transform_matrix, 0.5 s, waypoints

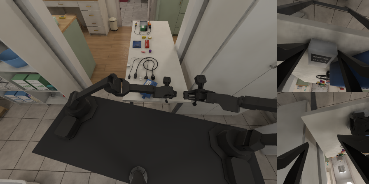R 297 -228 122, 59 14 -80, -27 96 -2, 66. L 314 -68 16, 41 7 -91, -13 99 2, 66. Camera -138 16 694, 54 13 -83, 23 -97 0
right matrix: -0.764 -0.266 0.588 0.297 -0.225 0.964 0.144 -0.228 -0.605 -0.022 -0.796 0.122; gripper: 0.066
left matrix: -0.902 -0.131 0.412 0.314 -0.112 0.991 0.070 -0.068 -0.417 0.017 -0.909 0.016; gripper: 0.066

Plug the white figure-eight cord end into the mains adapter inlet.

right matrix: -0.762 -0.266 0.590 0.297 -0.223 0.964 0.147 -0.228 -0.608 -0.020 -0.794 0.122
left matrix: -0.902 -0.132 0.412 0.321 -0.119 0.991 0.056 -0.055 -0.415 0.002 -0.910 0.091; gripper: 0.045
